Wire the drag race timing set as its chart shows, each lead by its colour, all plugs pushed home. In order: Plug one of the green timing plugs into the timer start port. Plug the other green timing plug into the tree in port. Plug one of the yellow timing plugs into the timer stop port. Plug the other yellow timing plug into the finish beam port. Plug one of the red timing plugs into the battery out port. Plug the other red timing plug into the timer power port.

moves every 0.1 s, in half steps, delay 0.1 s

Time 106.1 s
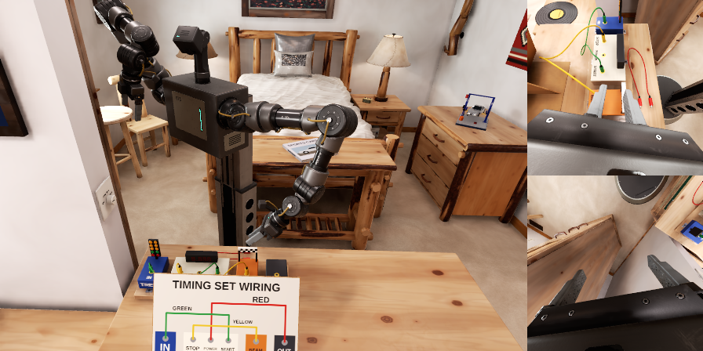C531 R373607551475596515562527427110e357524594 L489696470429570501518518597030e557588483

hold
hold
hold
hold
B500500502
R501500499 L499500499 B500500503
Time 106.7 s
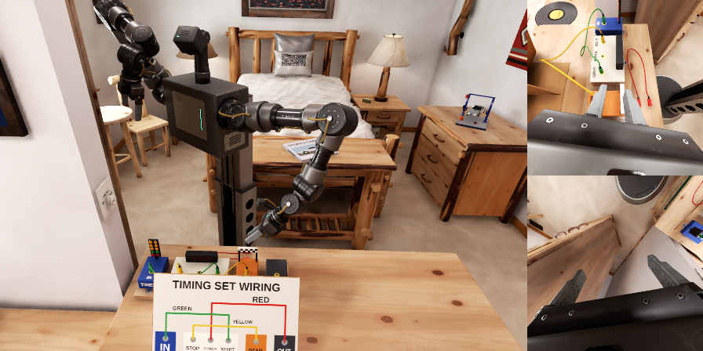C531 R373607551475596515562527427110e357524594 L488696471429570501519518597030e557587484

R503500497500498500500 L496500499500502500500 B500500505
R503500497 L494500497 B500500506
R503500497 L491500498 B500500508
R503500497 L490500496500502500500 B500500509
R501500496500498500500 L487500496 B500500510
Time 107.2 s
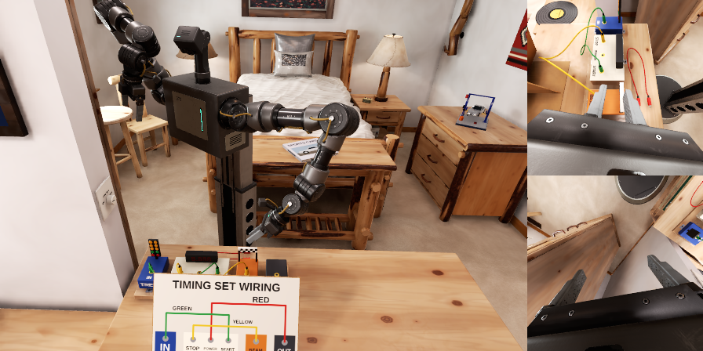C531 R375607549475596514564527428110e357524592 L490696471429570500518518597030e559587485

R501500496 L486500495500504500500 B500500511
L481500494500504500500 B500500513
R503500497 L479500494500506500500 B500500514
R503500497500498500500 L477500492500506500500 B500500515
R503500497 L474498493500506500500 B500500517
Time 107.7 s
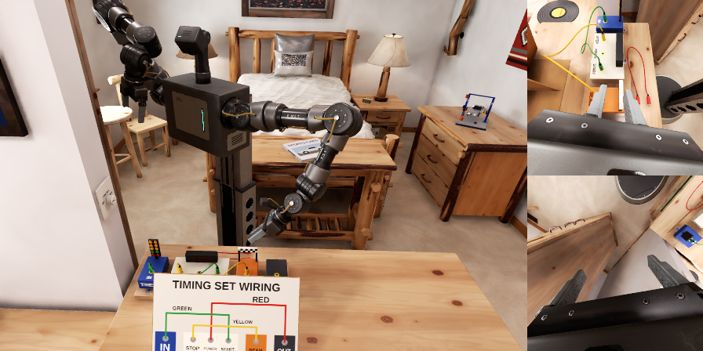C531 R377607545474596513568527432110e358524587 L491696472429570500517517597030e563589489

R503500497 L473500491500506500500 B500500518
L470500491501506499500 B500500519
R501500499500498500500 L467500489500508500500 B500500520
R501500499 L464498489500508500500 B500500521
R501500499 L463498487500508500500 B500500522
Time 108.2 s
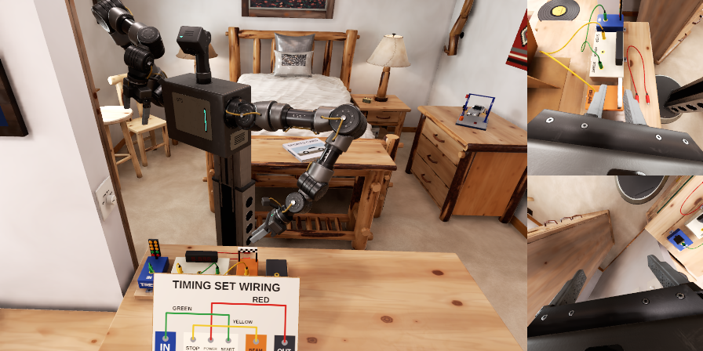C531 R381607540473596511573528437110e360524581 L493696472429570499515517597030e570593495

R501500499 L461498486500508500500 B500500522
R501500499 L460500485500510500500 B500500523
R501500499 L458500486500510500500 B500500524
R501500499500498500500 L457500485500510500500 B500500525
R501498499 L455500483500510500500 B500500525
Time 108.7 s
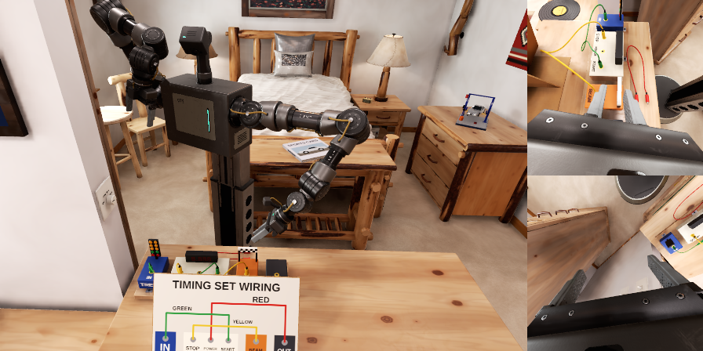C531 R387607534472596509578528444110e362524574 L494696473429570498515517597030e576599502

L455500483499510499500 B500500525
R500500500 L453500484500510500500 B500500525
L453498484500512500500 B500500525
R500500500 L451498482500512500500 B500500526
R501500499 L451500482500512500500 B500500526
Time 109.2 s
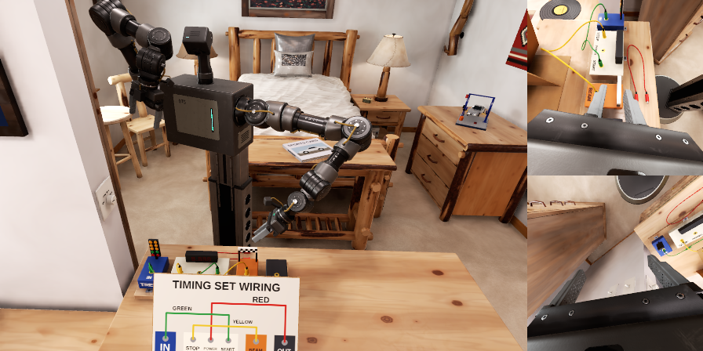C531 R393607529472596506583528452110e365524566 L494696473429570498514517597030e582609508

L453500484500510500500 B500500526
L451500482500510500500 B500500526
L453500484499510499500 B500500526
R499500501 L451498482499512499500 B500500525
L450500484500512500500 B500500525
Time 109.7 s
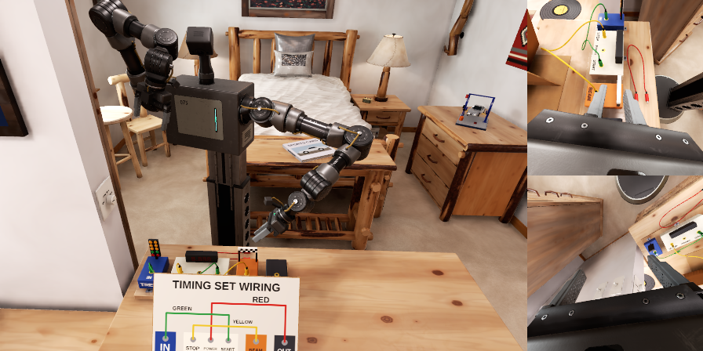C531 R400607524471596503587528460110e368524558 L495696473429570498514517598030e586620514

L451498482500512500500 B500500524
R499500501 L453500484500510500500 B500500523
L453500484500510500500 B500500524
L454500485500510500500 B500500523
R497500500 L458498483500510500500 B500500522
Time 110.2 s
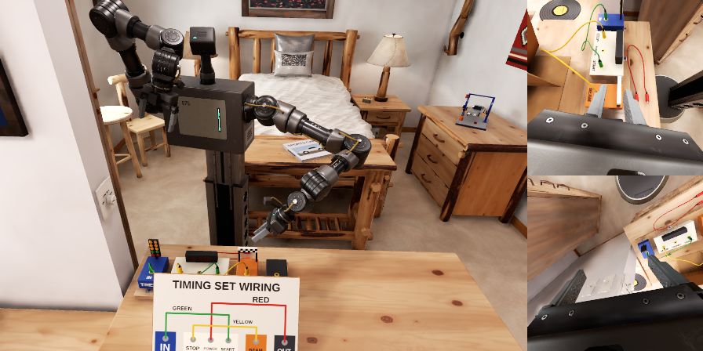C531 R406607520471596500591528468110e372524551 L494696473429570498514517597030e586630517

R496500502500502500500 L457500485500510500500 B500500520
L457500485500510500500 B500500520
R496500502 L458500486500510500500 B500500519
R496500502 L463500487500508500500 B500500518
L463500487500508500500 B500500516
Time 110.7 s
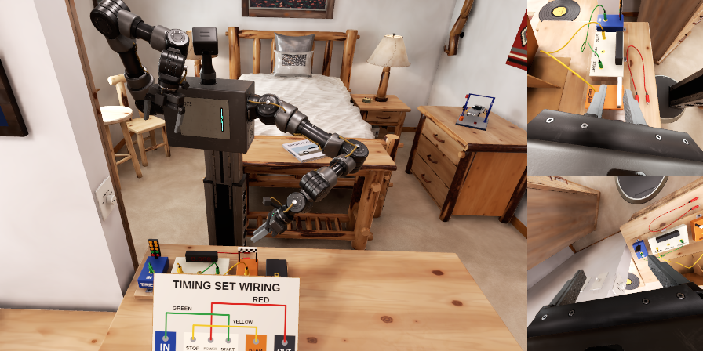C531 R411607517471596499593528474110e375524546 L493696472429570499515517597030e584636519

R497498503500502500500 L466500487499508499500 B500500515
R496498502 L467498489499508499500 B500500514
R496500502 L470500491500506500500 B500500513
R496500502 L471498490500506500500 B500500512
R496500502 L476500491500506500500 B500500511
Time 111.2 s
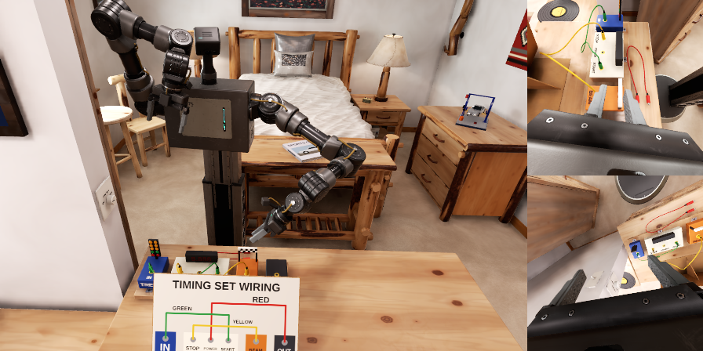C531 R415607516471596497594528478110e377524542 L492696472429570499516518597030e582639519

R496500502500502500500 L477500492 B500500509
R494500503 L479500494500504500500 B500500507
R494500503500502500500 L481498494500504500500 B500500506
R494500503500502500500 L484498494500504500500 B500500505
R496500502 L487500496
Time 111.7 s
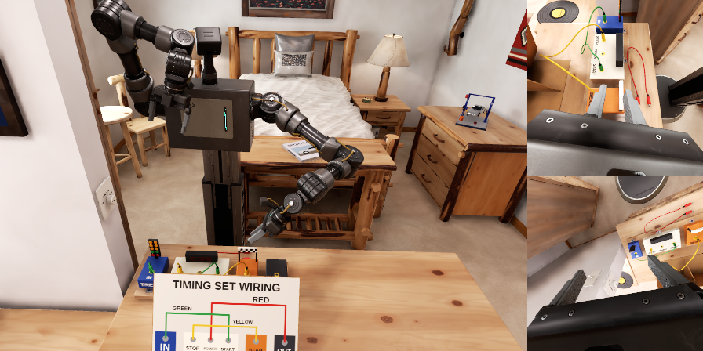C531 R416607515471596497594528480110e377524540 L491696471429570500517518597030e580641518

R496500502500502500500 L489500498500502500500
R494500503 L491500498
L494498497500502500500
R496500502 L494500497
hold
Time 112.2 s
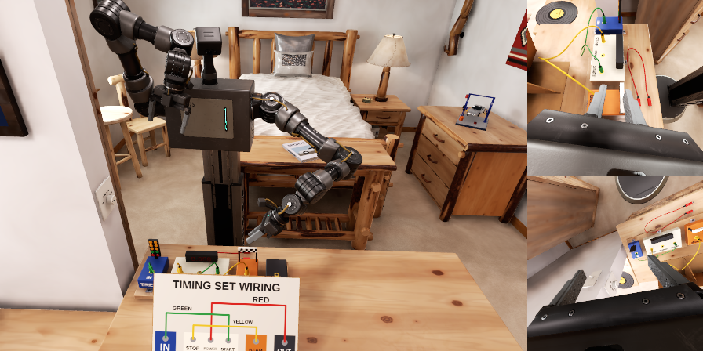C531 R416607516471596497594528479110e377524540 L489696471429570501518518597030e579641517

hold
hold
L495506517504500493491
L489514539511498483500
L480528566521496465500
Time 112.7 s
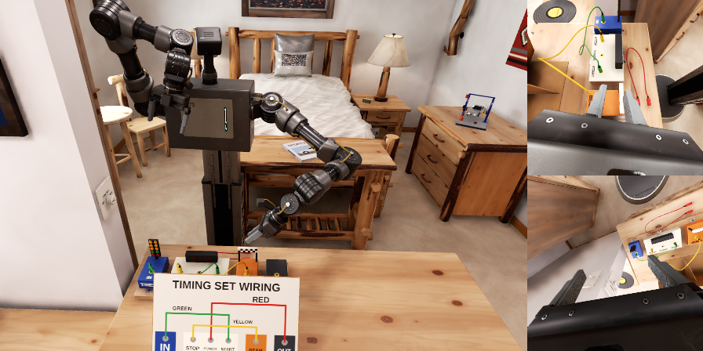C531 R416607516471596497594528479110e376524540 L488696472431572502519516597029e578642516

L479540582529496451500e450492443
L482554581524494438500e427476417
L489568571516494430500e405464402
L496580551500490426500e384464399
L503584532484488428500e362468402
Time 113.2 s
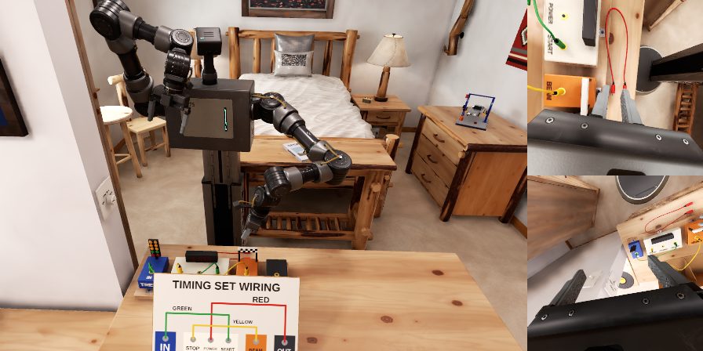C531 R416607516471596497594528479110e377524540 L484709490468594513515491598021e566638502

L508586518472484436500e347476416
L508584512468484443500e336486430
L506570505471488460500e362496455
L503556503481492474500e396504475
L501538501490496488500e440504488
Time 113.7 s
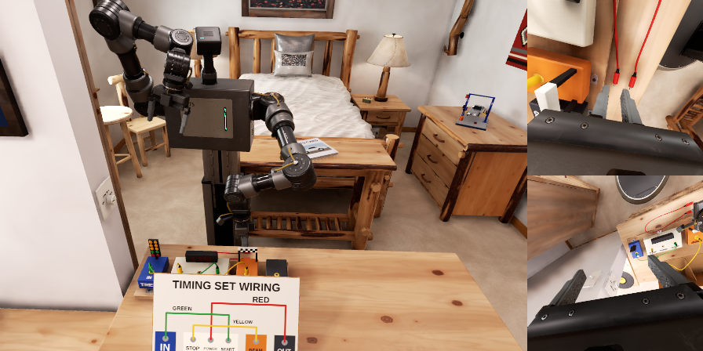C531 R415607516471596497594528479110e377524540 L485728493512599492503508600021e532634484

L501524501497498494500e470500494
Le489496498
hold
hold
hold
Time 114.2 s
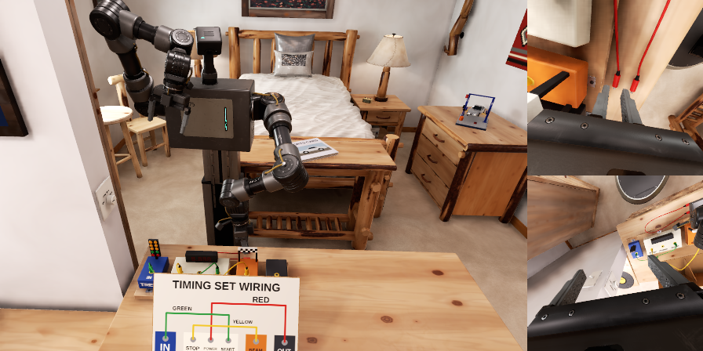C531 R416607516471596497594528479110e377524540 L486732493516598489502510599021e524634483

L500518497e497504500
L503538494e494514503
L504552496
L503552497
L501540499
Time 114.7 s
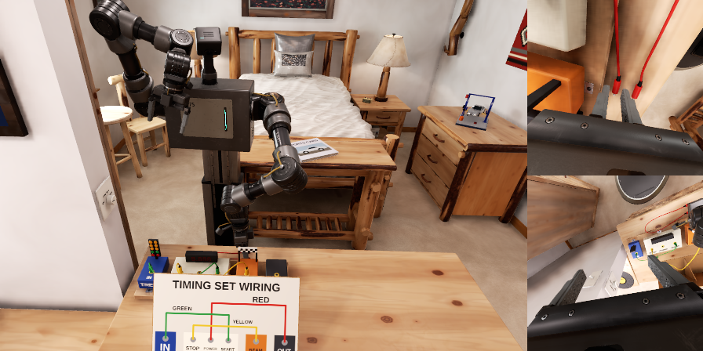C531 R415607516471596497594528479110e376524540 L486739493516598490502510599021e523636483

L499524499
hold
hold
L499502501499500501479
hold
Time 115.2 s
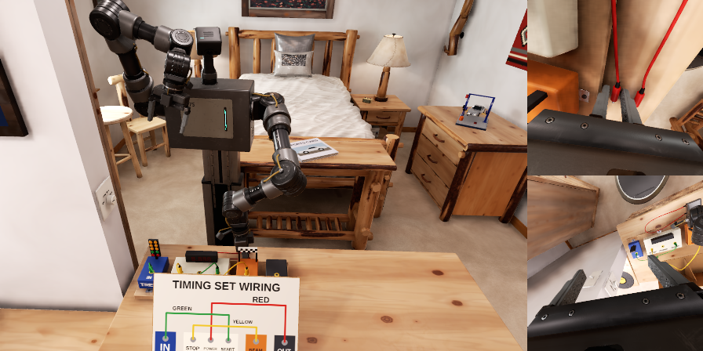C531 R415607516471596497594528479110e376524540 L486743492516598489502510599021e523640485

L500502500500500500500
hold
hold
hold
hold
L501482501
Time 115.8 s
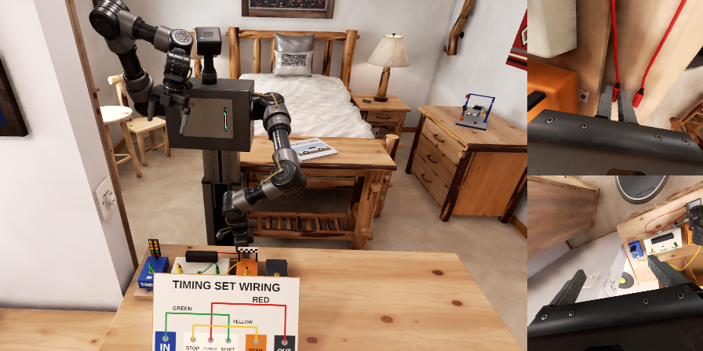C531 R415607516471596497594528479110e376524540 L486743493516598490502510599012e523640485

L506460503500500503500
L521432501502498518500
L541420500507494534500
L558422491511490551500
L563434479512486563500
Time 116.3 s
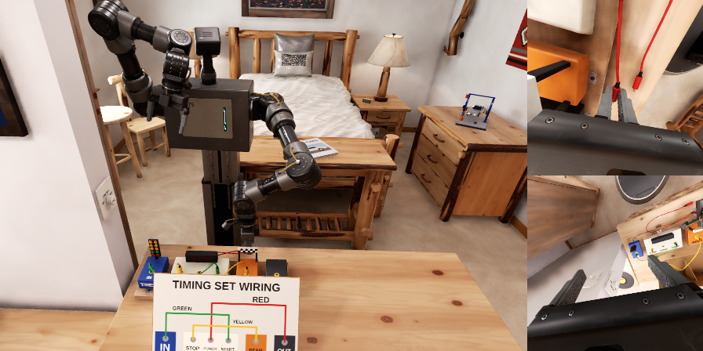C531 R415607515471596497594527479110e376524540 L490731493503600492499508600012e536633485

L559446465510484569500
L551452454507480572500
L542458446502478572500
L534462439496476572500
L533466435487476573500
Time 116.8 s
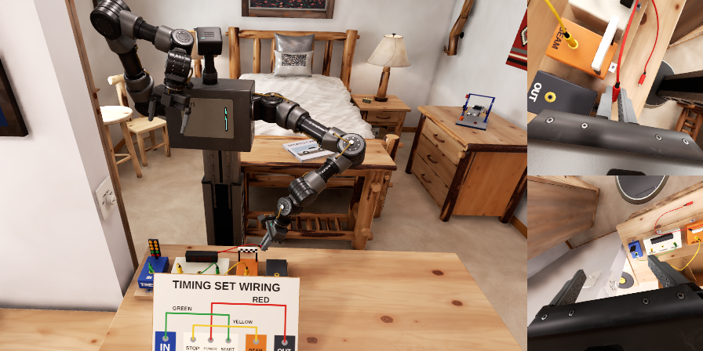C531 R416607516471596497594528479110e376524540 L503719484451587495482496598012e580626512

L534472431483478571500
L537478428477480572500
L535482424473484570500
L535488424470488565500
L531496425471492558500
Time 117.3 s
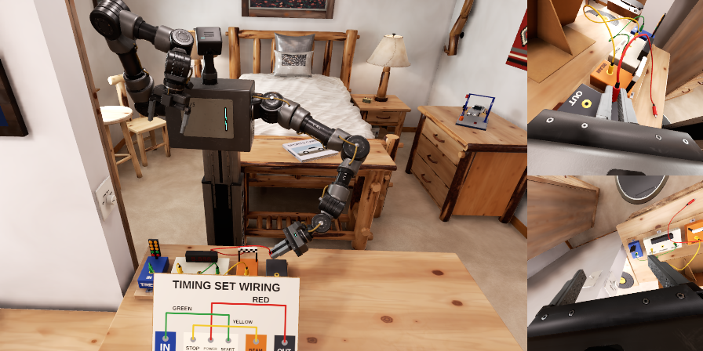C531 R416607516471596497594528479110e376524540 L510713467414544475470496595012e589634528

L524510441479496543500
L518522460486498530500
L511522480
L504518493
hold
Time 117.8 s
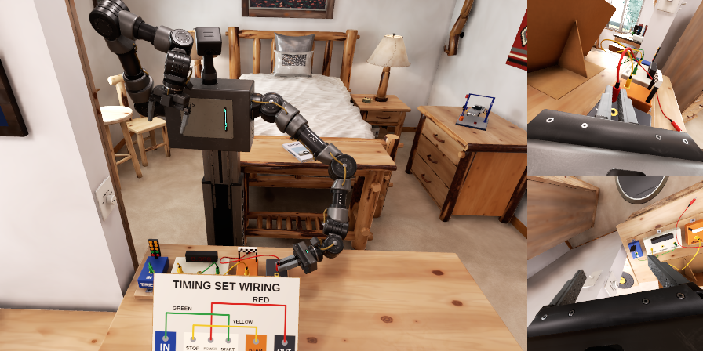C531 R416607515471596497594528479110e376524540 L515716456406516469468500595012e580653527

hold
hold
hold
hold
hold
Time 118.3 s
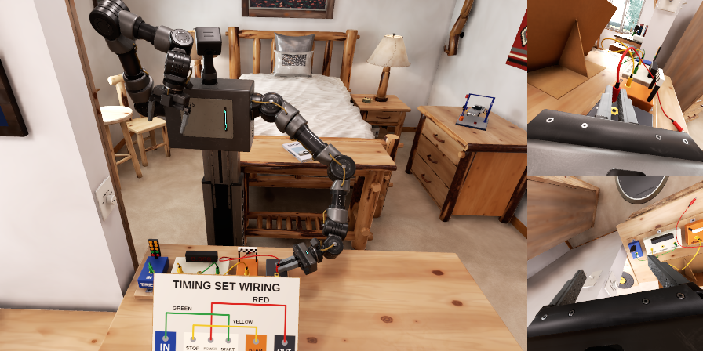C531 R416607516471596497594528479110e377524540 L515716456406516469468500595012e579654527

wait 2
L497506506
L496510510
L496516513
L496516510
L497516506
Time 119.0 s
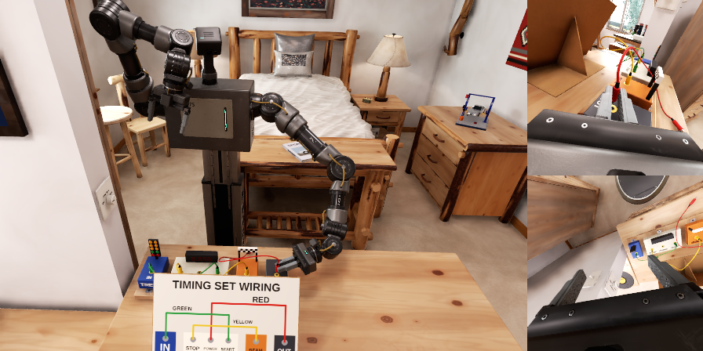C531 R416607516471596497594528479110e376524540 L514718457406516469468500595012e579655528

L499514501
L500514500
L500514500
L500512500
L499514501
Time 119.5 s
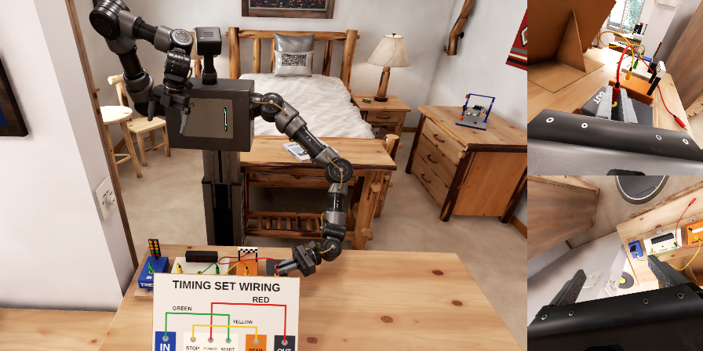C531 R416607516471596497594528479110e376524540 L514721458406516469468500595012e577658528

hold
hold
hold
L499516501
L499524501
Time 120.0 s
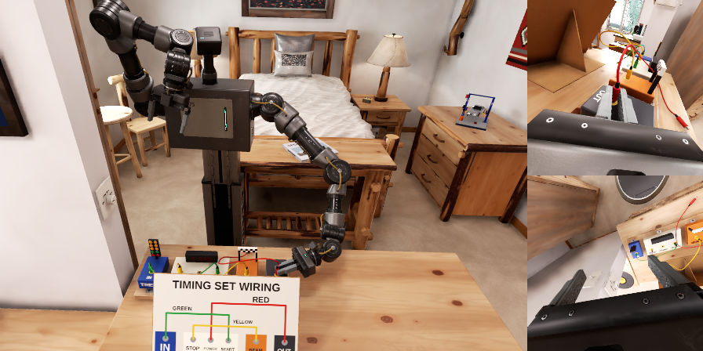C531 R415607516471596497594528479110e376524540 L514722458406515468468501595012e576659528

L499530501
L499530501
L499528501
L499526501
L499516501
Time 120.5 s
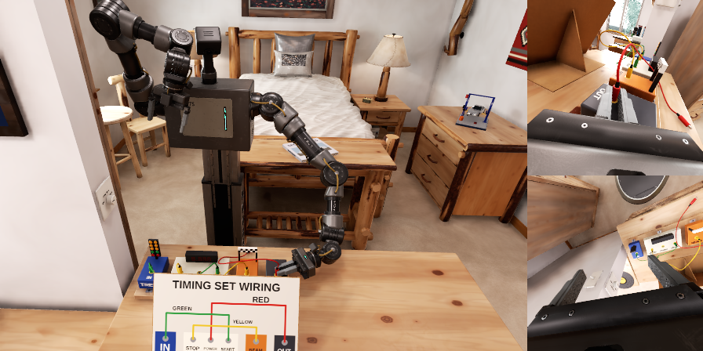C531 R415607517471596497594527479110e376524540 L514724458406513468468501595012e573662528

L499506501
L499504501
hold
hold
hold
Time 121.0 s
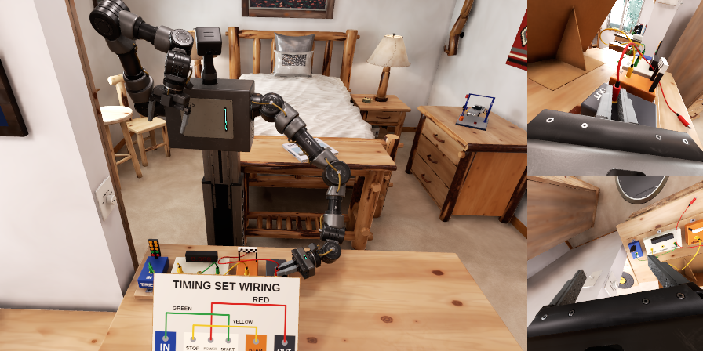C531 R416607516471596497594528479110e376524540 L514724458406515468468500595012e575660528

L500500500500500500500
hold
hold
hold
R515514495501498499460e517500499 L500500500500500500518
R536530487504496498460e538504491
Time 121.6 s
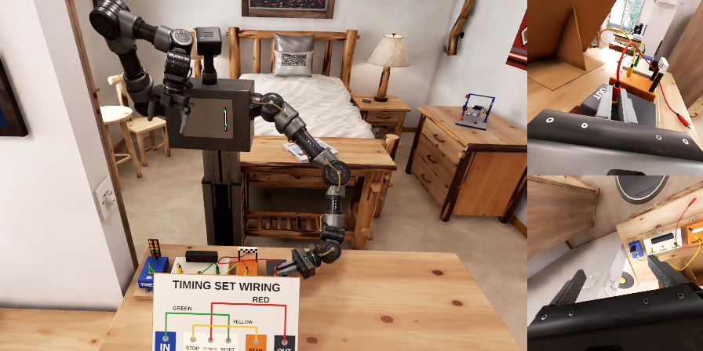C531 R416607516471596497594528479110e376524540 L514724458406515468468500595012e575660528

R568556476508488497460e564522463
R593574466514482494460e578544436
R609588462518490487460e577564416
R612592461519506482463
R606590467516530480500
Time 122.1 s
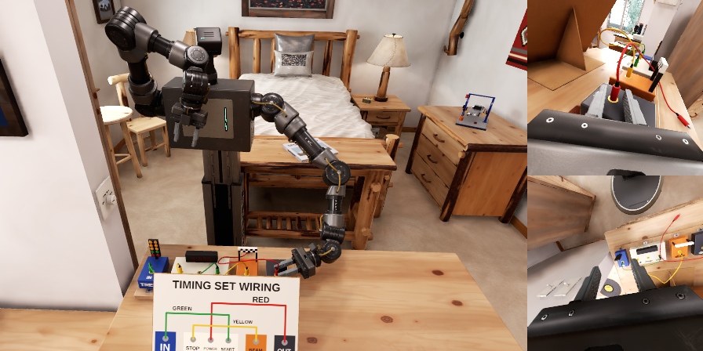C531 R435622509476597505597524489046e391531530 L515724458406515468468500595030e575660528

R599584472515552481500 L499498501
R590580477515568484500 L510496507501500499500
R580574481516576488500 L526494510
R572572487518578492500 L549486518
R565568489520580499500 L568476524
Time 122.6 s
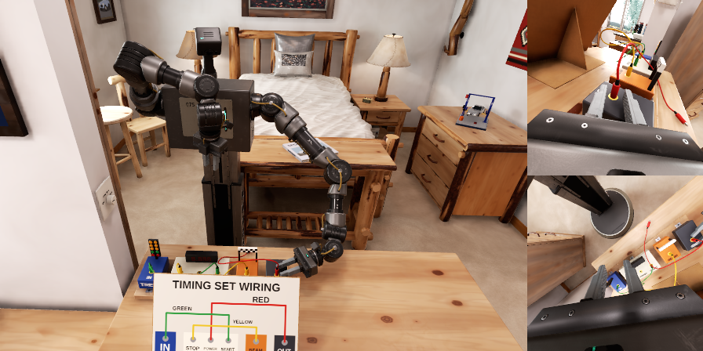C531 R457642503496597524584517449030e400552510 L517723459406516468468500595030e576659528

R558566493521580503500 L586460530
R554564495521580506500 L596450534
R548560498522580509500 L593448534
R545560495522580512500 L582452529
R542558495525578515500 L557464520
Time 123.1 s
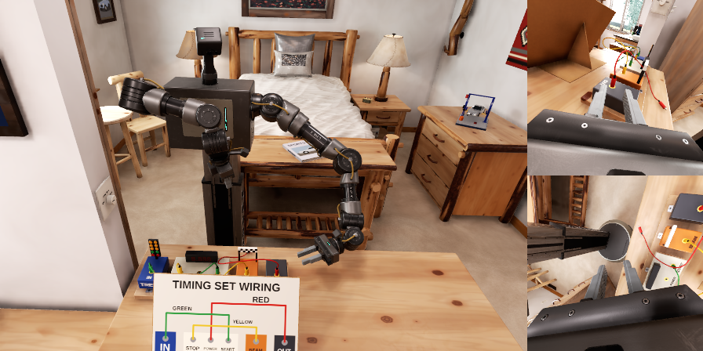C531 R470657501512591539535532412030e402575498 L538713466407516468468500595030e586651536

R539558496523578516500 L537476513
R539556496525578517500 L517488508
R539556496526578519500
R539554496526578519500
R539554496528578520500
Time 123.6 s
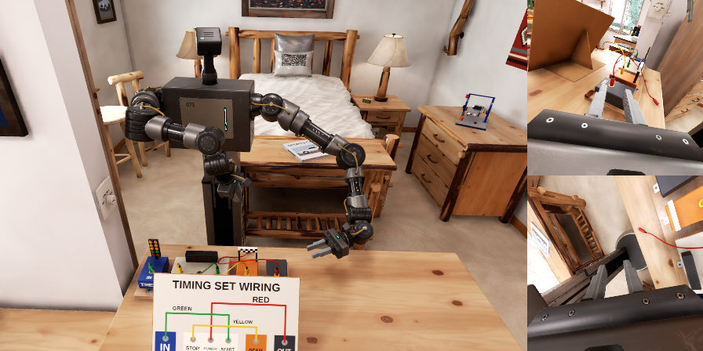C531 R480670500526585545473551419030e403596493 L545709468406516468468500595030e590647540

R539552496528576520500
R539554496528576520500
R538554494528576520500
R538554494531578520500
R538554494530576517500
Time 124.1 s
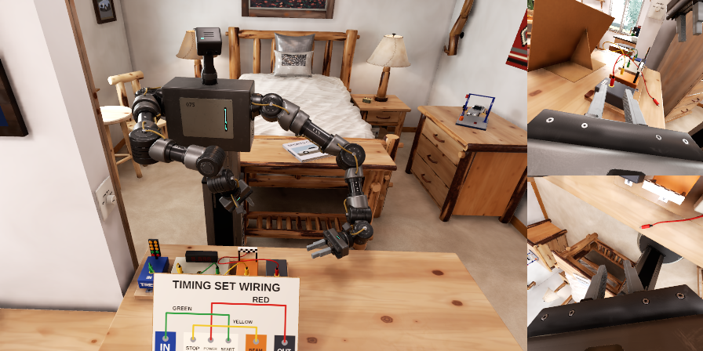C531 R489683499540581543425556465030e404615493 L545709468406516468468500595030e590647540

R537556496530576517500
R537558496532576516500
R534560499533574514500
R531562502534576513500
R524566506534576513500
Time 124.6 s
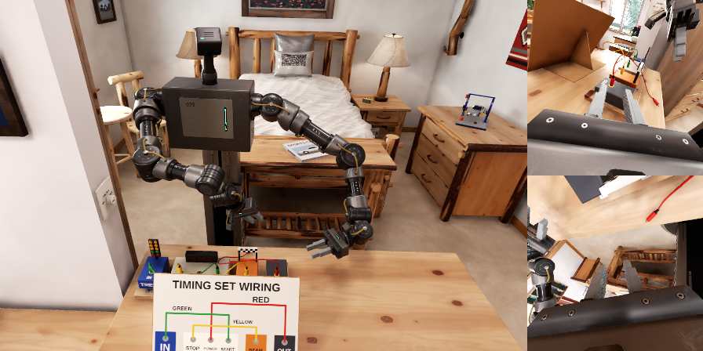C531 R498697498554576535416546530030e404634496 L545709468406516468468500595030e590647540

R516570515534576510500
R507572522537574507500
R493572526537572504500
R480574525537572501500
R464576521535568500500
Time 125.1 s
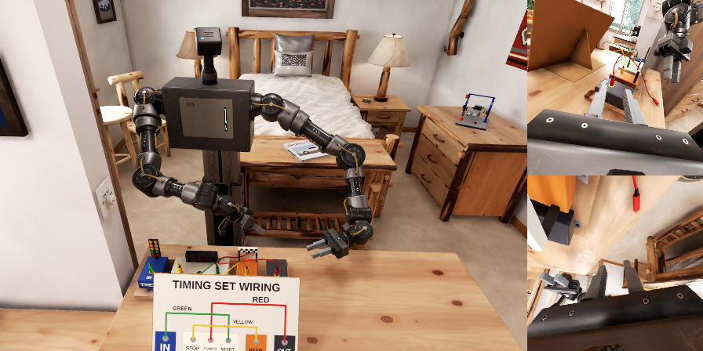C531 R500713502566572520450522584030e397657505 L545709468406516468468500595030e590647540

R454574515534560499500
R458566507528546499500
R469554504521530498500
R485536502511514497500
R493524499
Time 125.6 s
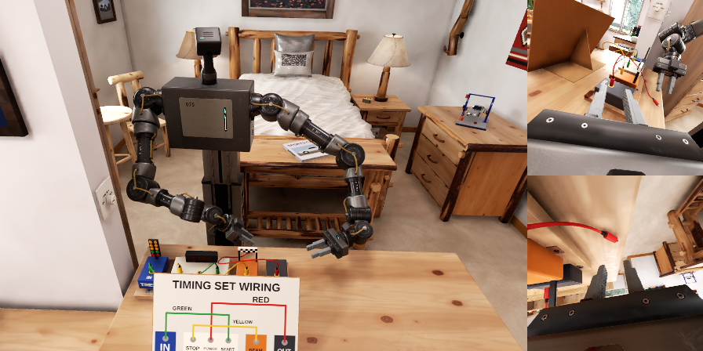C531 R491729505573568509487501599030e384676519 L545709468406516468468500595030e590647540

R499510499
hold
hold
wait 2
R501508501500492500500
R501518501500482500500
